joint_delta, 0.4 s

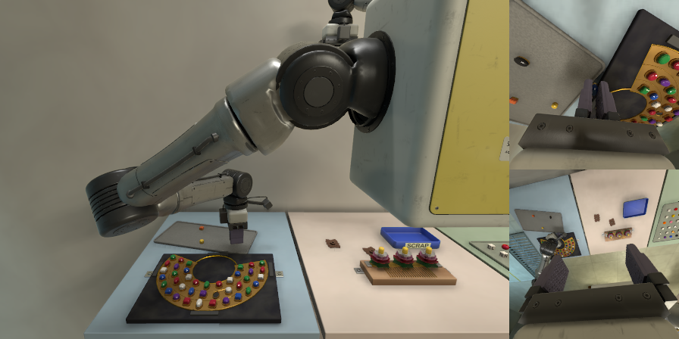R joints 124 4 -99 67 124 -97 63, 525 46 569, 0 0 -100, 0 -100 0, 94. L joints 13 58 -37 115 53 -85 -39, 375 355 57, 1 0 -100, -98 -18 -1, 11. Torso joints 420. Camera -340 317 456, 97 -2 -25, -2 -100 1

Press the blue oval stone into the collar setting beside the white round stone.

L402554551573499529700489
